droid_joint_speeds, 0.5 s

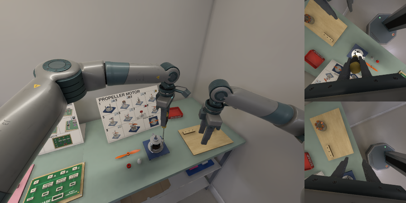R joints 65 63 -56 127 87 -105 -9, 469 -343 188, 0 0 -100, -94 35 0, 56. L joints 103 -6 -98 78 -76 83 -43, 563 -172 234, 0 0 -100, -81 58 0, 29. Torso joints 774. Base. Camera 143 -21 667, 80 -17 -57, -20 -98 0

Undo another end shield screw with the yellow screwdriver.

[0.00, 0.00, 0.00, 0.00, 0.00, 0.00, 0.00, 0.56, -0.09, 0.01, 0.13, 0.01, -0.13, 0.12, -2.15, 0.85, 0.000, 0.000, 0.000, 0.000]
